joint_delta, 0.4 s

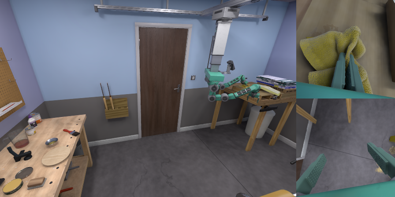R joints 6 0 87 40 141 150 -113, 540 -207 1239, 22 33 -92, 84 -54 1, 104. L joints 18 32 45 46 144 97 -21, 704 494 1255, 60 32 -74, 47 -88 0, 5. Torso joints 416. Base. Camera -442 -2218 1989, -25 88 -40, 96 27 0

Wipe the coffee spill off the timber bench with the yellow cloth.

R500499502500499502499500 L514691357360558386541495 B500500500
